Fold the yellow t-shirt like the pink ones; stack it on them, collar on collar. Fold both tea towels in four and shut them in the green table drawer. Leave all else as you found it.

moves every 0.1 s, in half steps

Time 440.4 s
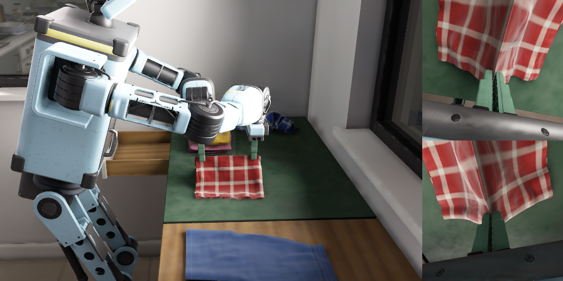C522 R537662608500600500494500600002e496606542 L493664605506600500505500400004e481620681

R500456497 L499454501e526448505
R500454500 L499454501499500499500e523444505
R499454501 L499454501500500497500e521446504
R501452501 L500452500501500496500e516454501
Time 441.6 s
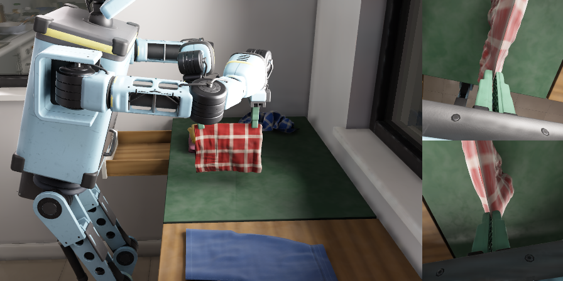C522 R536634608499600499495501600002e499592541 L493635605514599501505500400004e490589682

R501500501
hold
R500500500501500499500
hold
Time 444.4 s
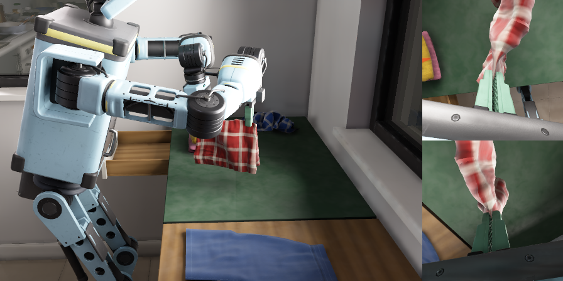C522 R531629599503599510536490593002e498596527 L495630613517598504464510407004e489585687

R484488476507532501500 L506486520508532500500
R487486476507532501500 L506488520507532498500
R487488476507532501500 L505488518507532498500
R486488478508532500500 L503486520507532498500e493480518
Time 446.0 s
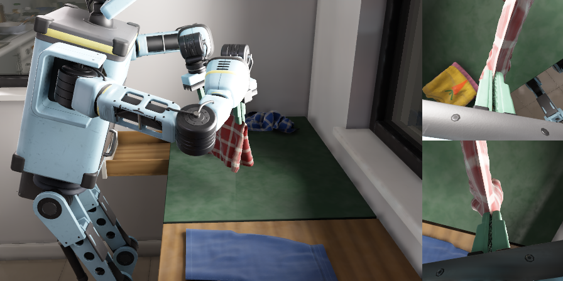C522 R524623588510597520577479560002e493600510 L498624622522597505423521440004e486578696

B500500502
B499501509
B499502518
B498503529
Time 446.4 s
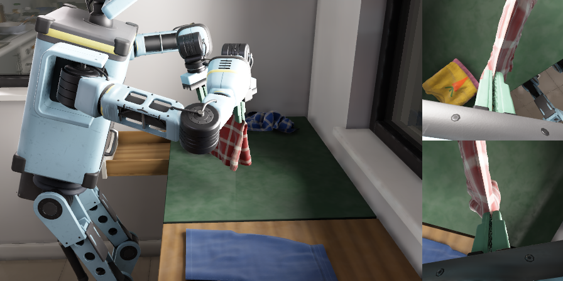C522 R524623593510597521575479563002e495600513 L496624626522597506425521437004e483578699

B498504538
B497504547
B497505554
B496506561
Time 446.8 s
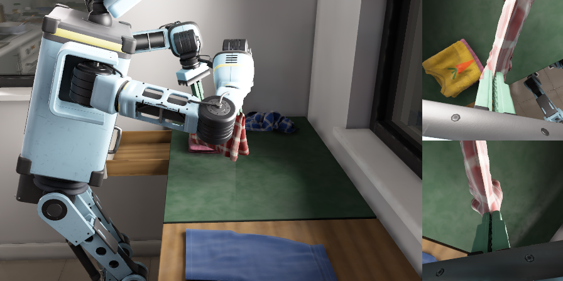C522 R522623613506597522565479573002e505600527 L490624641521597509435521427004e468578710

B495506568
B495506572
R503500497499500499500 B495507576
B495507579
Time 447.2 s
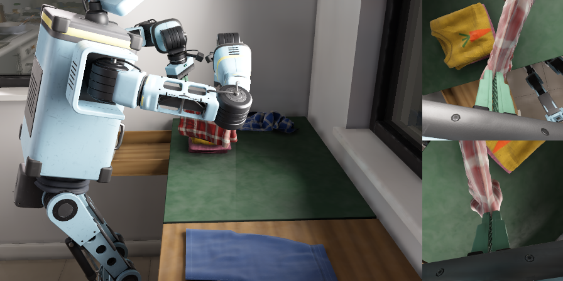C522 R514623641501597523547479586002e515599553 L476624662518597514453521414004e440578724

R504500499 B495507581
B494507582
B494508580
B495507578
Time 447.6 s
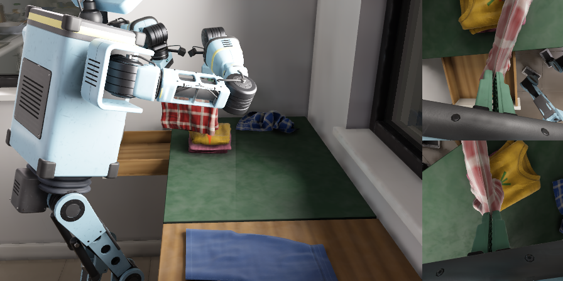C522 R498623670496597522525480595002e521600585 L456624681514597518475521406004e406578732

B495507575
B496506570
B496506565
B496505559
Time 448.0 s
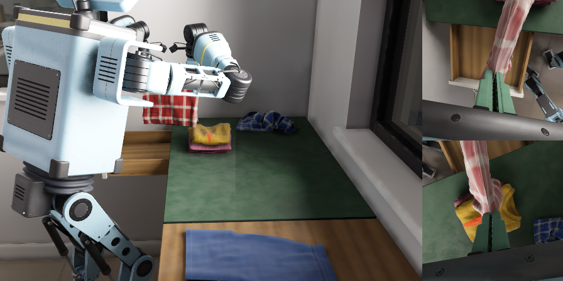C522 R479623690491597521505480598002e519600613 L436624693510597520495521402004e376578732

B496505551
B497504543
B498503534
B499502525
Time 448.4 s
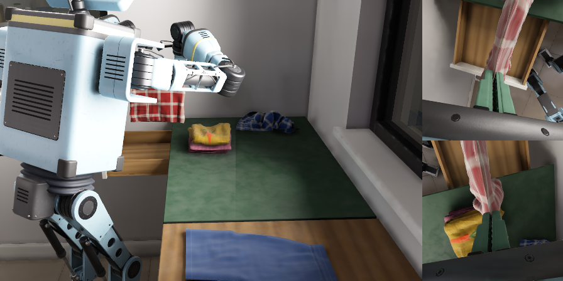C522 R466623700489597520493480598002e515600630 L423624697508597521507521402004e357578729

B499501515
hold
hold
hold
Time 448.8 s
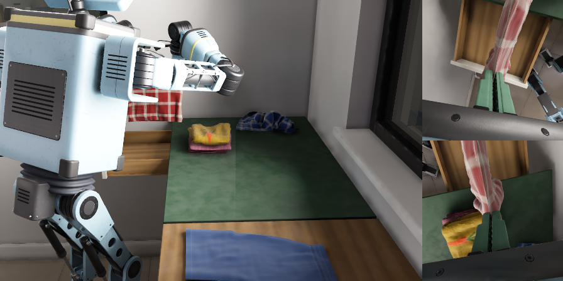C522 R465623701489597520492479597002e514600633 L422624698507597522508521403004e353578728

hold
hold
hold
R500500500500500500500 L500500500500500500500
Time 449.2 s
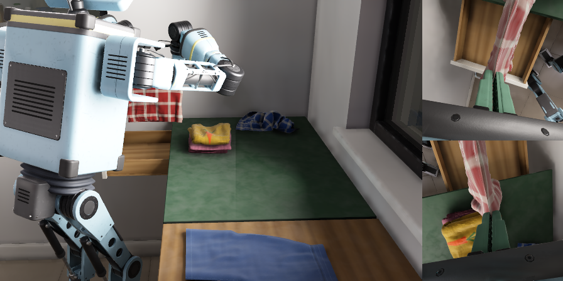C522 R465623701488597520492479597002e514600633 L422624698507597522508521403004e353578728

hold
hold
hold
hold
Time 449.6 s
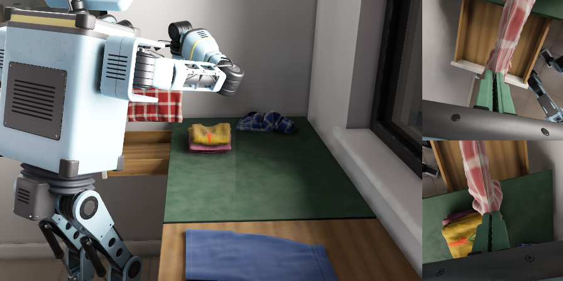C522 R464623701488597520492479598002e514600633 L422624698508597522508521403004e353578728

hold
hold
hold
R499500496499512499500e506488497 L497502517499510501500
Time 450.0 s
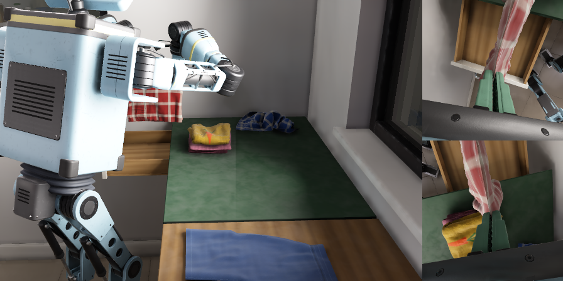C522 R464623701488597520493480598002e514600633 L422624698508597522507521402004e353578728

R494502489499524499500e510478496 L499502535499524501500
R491502489499530499500e506484497 L499502544499530501500
R491504489497530500500 L502504541499530501500
R490504487499530501500 L503506540497530500500
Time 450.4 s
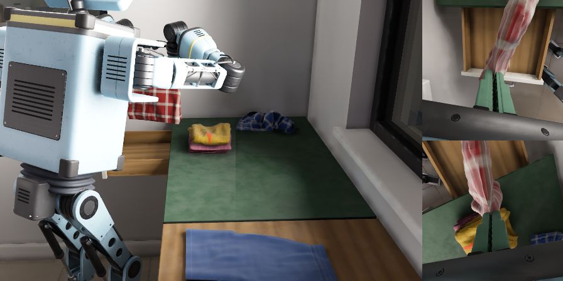C522 R463623699493598521515481597002e515597632 L422624707511598518485520403004e347579729

R490508487499530501500e503492500 L505508538497530500500
R489508489497530500500e504480501 L506506537500530500500
R490508487497530500500e500486503 L506508534500530500500
R489512489497530500500e497500503 L508512532499530501500
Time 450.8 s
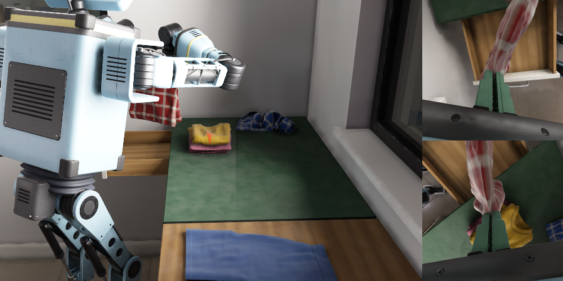C522 R461625696497598521534482592002e515595632 L423626714514598515466519408004e342581729

R489514489497530500500 L509514531499530501500
R489514489497530500500 L510512530499530501500
R490512490499530501500e497496506 L509512528499530501500
R490514490499532501500e501484504 L510514527497530500500
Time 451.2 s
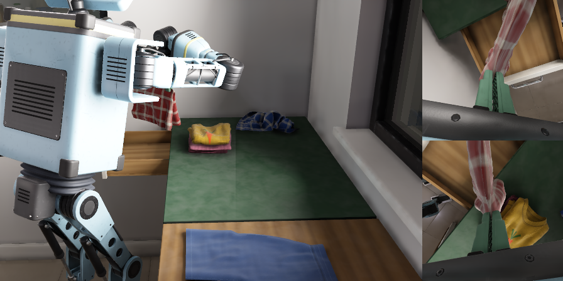C522 R458628694501598519556483581002e514596634 L426629721516598509443517419004e341583729

R489516489497532500500e497490506 L510516524499530501500
R489516489497530500500e492502509 L510516524500530500500
R489518489497530500500e492508509 L512518522500530500500
R489522489497530500500e494498509 L512520520499530501500
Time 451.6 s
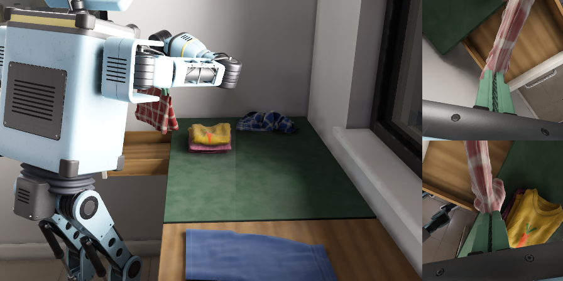C522 R455632692504598518574485566002e513595635 L428633725517598503427515434004e342585729

R490520490496530499500e496486510 L512518520500530503500
R490518490496532499500e493492510 L512520517500530503500
R489522489497532500500 L512522514500530503500
R489526489497530500500 L514524514500530503500
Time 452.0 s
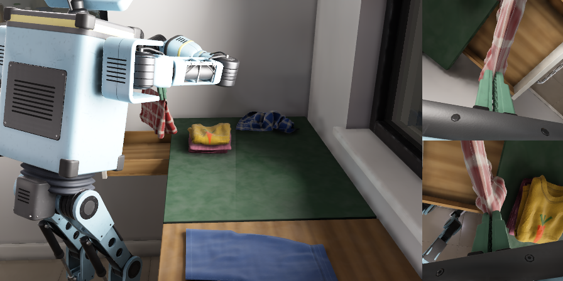C522 R452636690508599515587486547002e511594638 L432637728516599498413514452004e345587729

R489530489496530501500 L517530514500530503500
R489536489497530503500 L520534514501530504500
R487542490497530503500 L523540514501530504500
R486548489497530503500 L527546512501530504500
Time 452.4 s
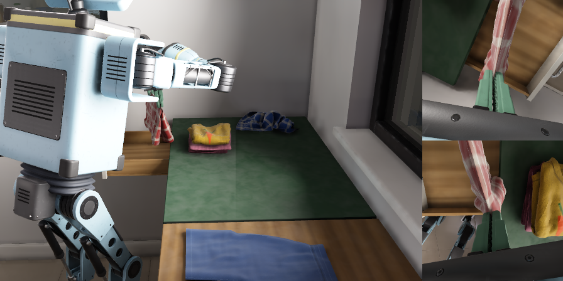C522 R449644689508599513596489527002e509600639 L436646730513599494404511473004e351591728

R484550490497530503500 L530550512503528503500
R484552490497528503500 L531550511503528503500e544514489
R486550492497526503500 L528548508501526504500
R493532493497516503500 L518528507501516501500
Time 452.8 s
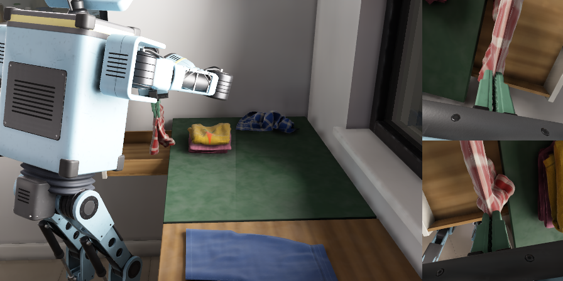C522 R446654688508599511599491509002e506607639 L442655730510599491401509491004e360595725

R497512494497506500500 L506510506
R499502496
hold
hold
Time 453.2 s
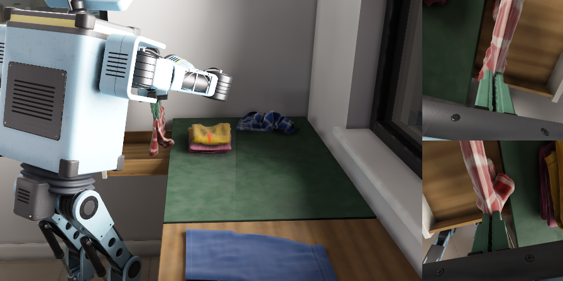C522 R446655688509599510599491506002e505608639 L443656730510599491401509494004e361596725

hold
hold
hold
hold
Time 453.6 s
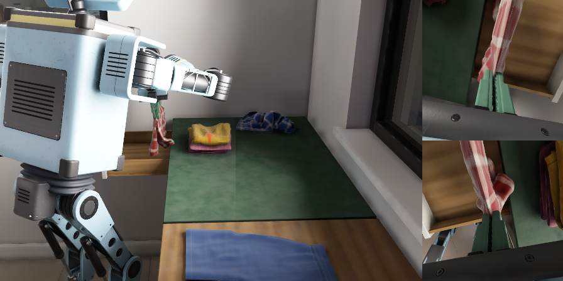C522 R446655688508599510599491506002e505608639 L443656730510599491401509494004e361596725

hold
hold
hold
hold
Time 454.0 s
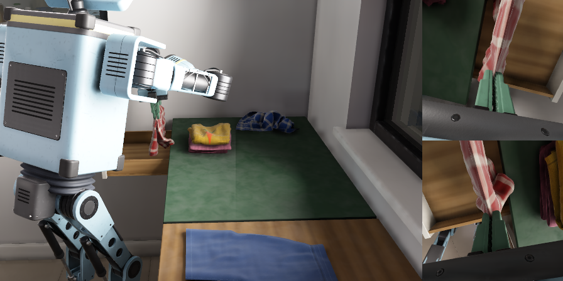C522 R446655688508599510599491506002e505608639 L443656730510599491401509494004e361596725

hold
hold
R486494495 L482492505
R469488495 L466486503
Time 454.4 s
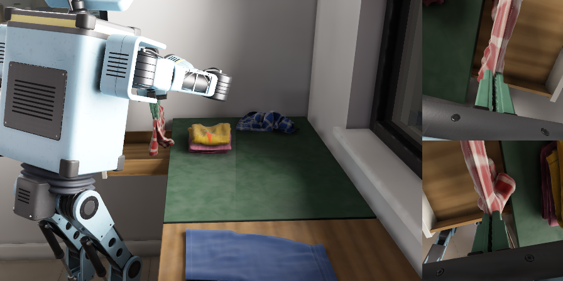C522 R444654688508599510599491506002e505608639 L441656730510599491401509494004e360595725

R459484494 L459482502
R459484494e478490526 L459482502
R462484493e479478527 L459482502
R465486493e482470527 L463482503
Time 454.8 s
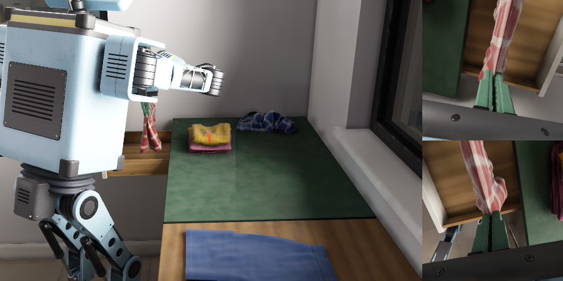C522 R435651687509599510599491506002e500606645 L433652730510599491401509494004e351594727

R477492495e489478517 L476488505
Re497492506
R499500496 L499498504
hold
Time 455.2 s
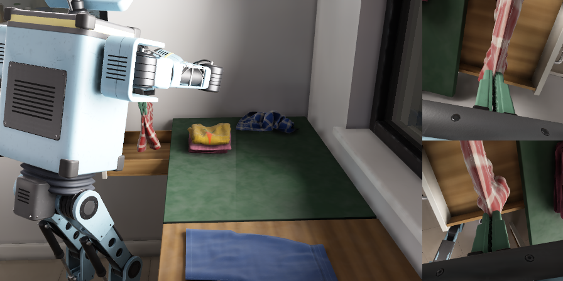C522 R433650687508599510599491506002e498603647 L431651730510599491401509494004e348594728

hold
hold
L499498504
hold
